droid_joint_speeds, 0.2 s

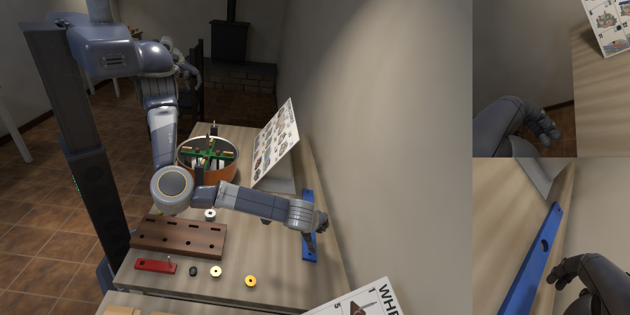R joints 106 63 -87 59 104 -53 -102, 348 -659 67, 22 -36 -91, 85 53 -1, 66, tips 15 8 124, 24 89 125, 6 89 125, -10 41 66, -22 39 60. L joints 76 81 -84 111 75 -63 15, 471 270 244, 0 0 -100, -94 34 0, 24, tips 15 -27 124, 23 -66 126, 7 -66 126, -10 -40 66, -21 -39 60. Torso joints 630. Base. Camera -172 -850 696, 54 61 -57, 78 -63 7

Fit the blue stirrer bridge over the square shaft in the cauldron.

[0.01, 0.05, -0.24, 0.37, -0.44, 0.48, 1.25, 0.35, 0.003, -0.008, 0.000, -0.001, -0.017, 0.000, 0.000, -0.008, 0.000, 0.000, 0.000, 0.000, 0.000, 0.000, 0.000, 0.00, 0.00, 0.00, 0.00, 0.00, 0.00, 0.00, 0.74, 0.000, 0.000, 0.000, 0.000, 0.000, 0.000, 0.000, 0.000, 0.000, 0.000, 0.000, 0.000, 0.000, 0.000, 0.000, 0.000, 0.000, 0.000, 0.00]
